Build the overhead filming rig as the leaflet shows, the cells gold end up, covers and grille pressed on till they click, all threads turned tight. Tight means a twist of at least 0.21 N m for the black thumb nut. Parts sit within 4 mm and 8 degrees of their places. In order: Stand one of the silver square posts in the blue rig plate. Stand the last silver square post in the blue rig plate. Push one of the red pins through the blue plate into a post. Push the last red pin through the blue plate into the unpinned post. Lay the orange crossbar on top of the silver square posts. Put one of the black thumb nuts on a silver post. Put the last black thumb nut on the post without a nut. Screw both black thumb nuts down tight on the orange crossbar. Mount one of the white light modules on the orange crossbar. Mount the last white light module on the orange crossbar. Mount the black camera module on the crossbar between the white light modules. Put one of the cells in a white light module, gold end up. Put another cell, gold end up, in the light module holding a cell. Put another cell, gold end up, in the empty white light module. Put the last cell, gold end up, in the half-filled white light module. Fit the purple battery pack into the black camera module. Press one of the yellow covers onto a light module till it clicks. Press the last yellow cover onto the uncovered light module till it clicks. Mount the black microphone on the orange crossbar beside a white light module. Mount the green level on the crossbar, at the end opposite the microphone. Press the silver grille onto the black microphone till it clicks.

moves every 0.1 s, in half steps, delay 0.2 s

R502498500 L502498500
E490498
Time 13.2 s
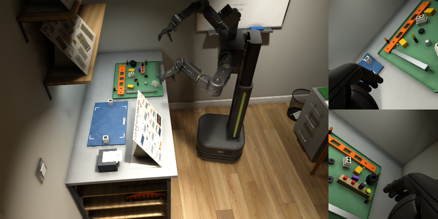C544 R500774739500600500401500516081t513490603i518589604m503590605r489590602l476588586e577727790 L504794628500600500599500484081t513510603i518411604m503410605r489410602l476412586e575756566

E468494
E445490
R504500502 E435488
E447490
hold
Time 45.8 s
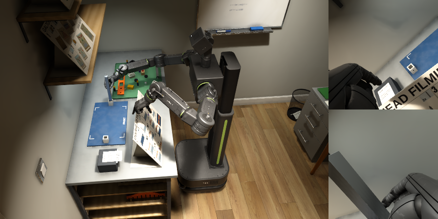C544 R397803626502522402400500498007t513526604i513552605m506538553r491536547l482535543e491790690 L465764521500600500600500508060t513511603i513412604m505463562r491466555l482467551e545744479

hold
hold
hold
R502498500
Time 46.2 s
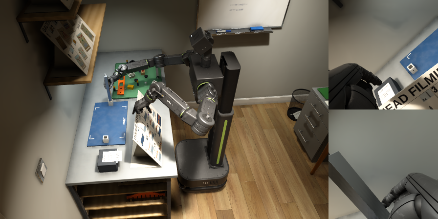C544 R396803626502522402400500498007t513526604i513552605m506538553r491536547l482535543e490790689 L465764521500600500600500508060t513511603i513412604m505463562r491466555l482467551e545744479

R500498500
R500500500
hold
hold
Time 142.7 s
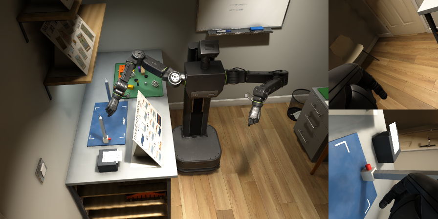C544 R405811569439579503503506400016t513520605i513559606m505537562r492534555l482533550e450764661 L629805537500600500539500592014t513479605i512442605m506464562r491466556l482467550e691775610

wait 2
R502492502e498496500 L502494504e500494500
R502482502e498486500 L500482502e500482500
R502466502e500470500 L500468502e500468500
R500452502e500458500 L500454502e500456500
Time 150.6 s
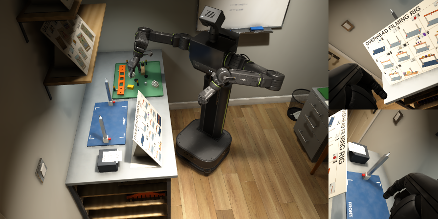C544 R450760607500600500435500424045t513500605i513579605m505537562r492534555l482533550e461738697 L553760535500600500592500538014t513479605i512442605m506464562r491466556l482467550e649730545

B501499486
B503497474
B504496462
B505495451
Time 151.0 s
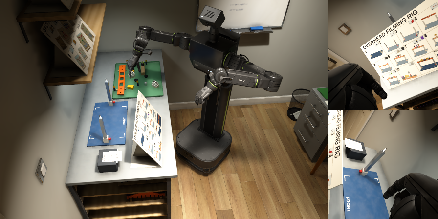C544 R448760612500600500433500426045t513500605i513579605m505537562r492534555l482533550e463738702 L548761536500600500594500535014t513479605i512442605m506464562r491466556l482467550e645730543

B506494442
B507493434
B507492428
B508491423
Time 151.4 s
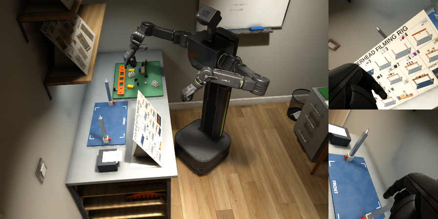C544 R439760633500600500422500437045t513500605i513579605m505537562r492534555l482533550e467738718 L527760543500600500598500521014t513479605i512442605m506464562r491466556l482467550e626730536

B508491420
B508491418
B508491418
B508492421
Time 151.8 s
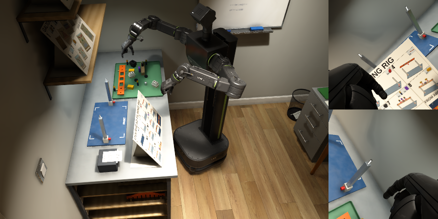C544 R432760668500600500410500456045t513500605i513579605m505537562r492534555l482533550e477738743 L497760560500600500600500498014t513479605i512442605m506464562r491466556l482467550e594730531

B507492426
B507493431
B506494438
B506495447
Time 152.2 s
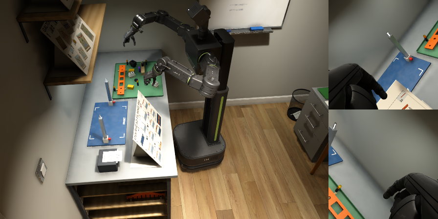C544 R433760703500600500403500477045t513500605i513579605m505537562r492534555l482533550e495738766 L472760584500600500597500476014t513479605i512442605m506464562r491466556l482467550e559730533

B505495458
B503496468
B502498480
B501499491
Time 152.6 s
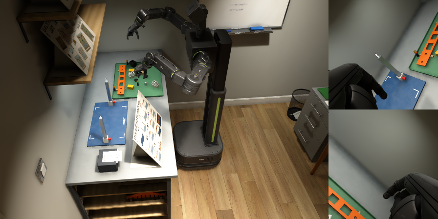C544 R438760725500600500400500492045t513500605i513579605m505537562r492534555l482533550e509738780 L459760601500600500593500462014t513479605i512442605m506464562r491466556l482467550e536730539

hold
hold
hold
hold
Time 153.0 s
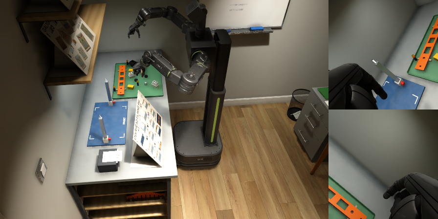C544 R439760728500600500400500494045t513500605i513579605m505537562r492534555l482533550e513738783 L458760604500600500591500460014t513479605i512442605m506464562r491466556l482467550e531730541

hold
R490524490e490498494
R479550479e484492489
R462580464e471494481
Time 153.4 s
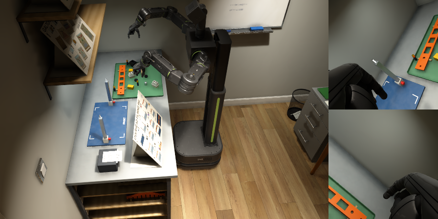C544 R439760728500600500400500494045t513500605i513579605m505537562r492534555l482533550e513738783 L457760604500600500592500460014t513479605i512442605m506464562r491466556l482467550e531730541

R452598456
R444612449
R440618447
R440620445500498502500
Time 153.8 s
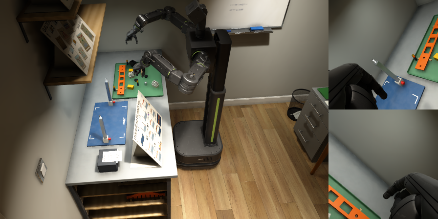C544 R433772723500600500400500494045t513500605i513579605m505537562r492534555l482533550e509737780 L458760604500600500592500460014t513479605i512442605m506464562r491466556l482467550e531730541

R440620445
R440622443500498502500
R440622445
R442624445
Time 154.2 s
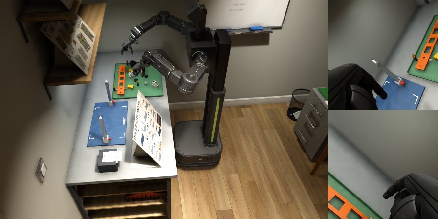C544 R423791714501600500400501494045t513500605i513579605m505537562r492534555l482533550e499743773 L457760604500600500592500460014t513479605i512442605m506464562r491466556l482467550e531730541

R444624449
R450624454
R458618460e463558428
R471608471
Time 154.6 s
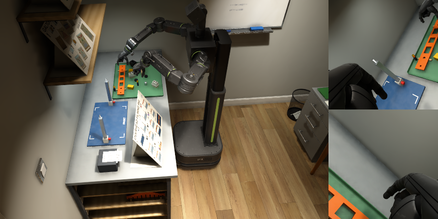C544 R413810706501600500400501493045t513500605i513579605m505537562r492534555l482533550e490752762 L457760604500600500592500460014t513479605i512442605m506464562r491466556l482467550e531730541

R483594481
R492574492
R498556496
R500534500
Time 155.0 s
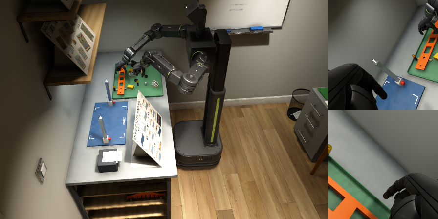C544 R408827701501600500400501493045t513500605i513579605m505537562r492534555l482533550e486760752 L457760604500600500592500460014t513479605i512442605m506464562r491466556l482467550e531730541

hold
hold
hold
hold
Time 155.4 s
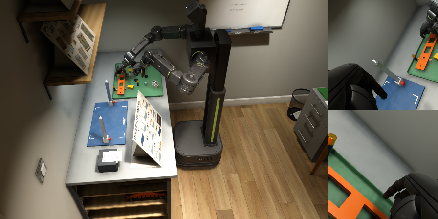C544 R407833701500600500400500493045t513500605i513579605m505537562r492534555l482533550e485764750 L457760604500600500592500460014t513479605i512442605m506464562r491466556l482467550e531730541

hold
hold
R504498502
R506498504
hold
R504500502
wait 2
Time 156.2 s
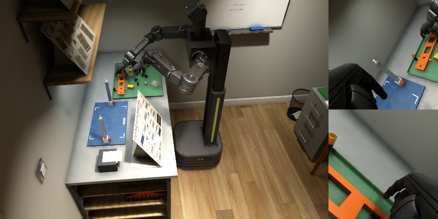C544 R408833701500600500400500493045t513500605i513579605m505537562r492534555l482533550e486764750 L457760604500600500592500460014t513479605i512442605m506464562r491466556l482467550e531730541

hold
R500514500500498500500
R500530498i500496500
R500538498t500503499i500493500
R500536500i500493500
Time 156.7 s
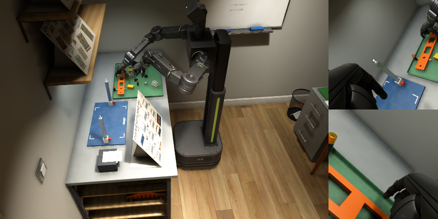C544 R408834701500600500400500493045t513500605i513579605m505537562r492534555l482533550e486765750 L457760604500600500592500460014t513479605i512442605m506464562r491466556l482467550e531730541

R500522500500500500500t500503500i500494501
R502512500t500505500i500494500
R502506500i500495500
Rt500504500i500499500
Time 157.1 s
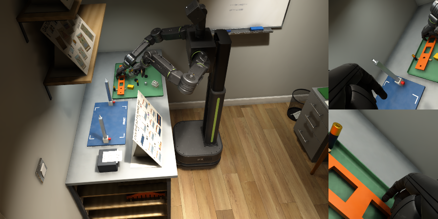C544 R407840701500600500400500492038t513503604i513571605m505537562r492534555l482533550e485768748 L457760604500600500592500460014t513479605i512442605m506464562r491466556l482467550e531730541

Rt500501500i500498500
Rt501507500i501491499m500499499r500500499l500500499
Rt501513499i501485498m500500497r500500497l500500498
Rt501515499i501484498l501500498
Rt500517499i501484498m500500497r500500498l501500498
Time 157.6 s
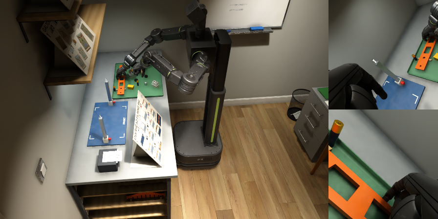C544 R407840701500600500400500493032t513507604i513568605m505537561r492534555l482533549e485768747 L457760604500600500592500460014t513479605i512442605m506464562r491466556l482467550e531730541

Ri502484498m500500497r500500498l501500498
R504492502t501516498r500500498
R504478502m500500497r500500498l500500498
R502464502
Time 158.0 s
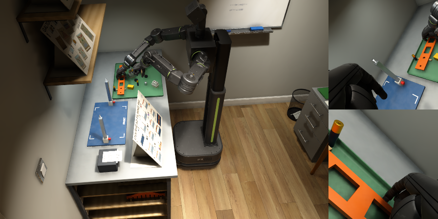C544 R407840701500600500400500493031t512508605i513567605m505537557r492534551l483533547e485768747 L458760604500600500592500460014t513479605i512442605m506464562r491466556l482467550e531730541

R502450500i501483497m500500498r500500498l500500498e496470510
R502444500
R502440500m500501498r500501498l500501498
R502436500
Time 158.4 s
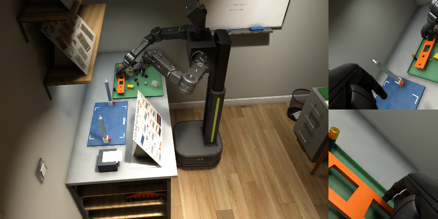C544 R407836701500600500400500493032t513508604i513567605m505537555r492534549l482533545e485766749 L457760604500600500592500460014t513479605i512442605m506464562r491466556l482467550e531730541

R502428502
R500414504500502500500
R498398506500504500500r499501499l500501500
R494380508e496444510
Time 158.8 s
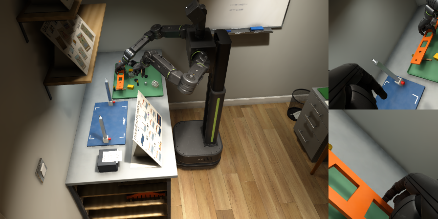C544 R407826701500600500400500493032t513508604i513567605m505538553r492534548l482534543e485761751 L457760604500600500592500460014t513479605i512442605m506464562r491466556l482467550e531730541

R492368510500506500500e494436506
R490360510500506500500
R487358511500506500500
R487360511500506498500
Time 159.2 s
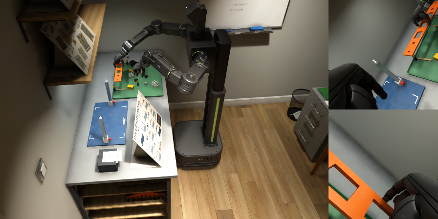C544 R406808702500600500400500495032t513508604i513567605m505538553r491535547l482535543e485753754 L457760604500600500592500460014t513479605i512442605m506464562r491466556l482467550e531730541

R487364513500506498500
R489374512500506500500
R491388512500506500500e497448486
R494402510
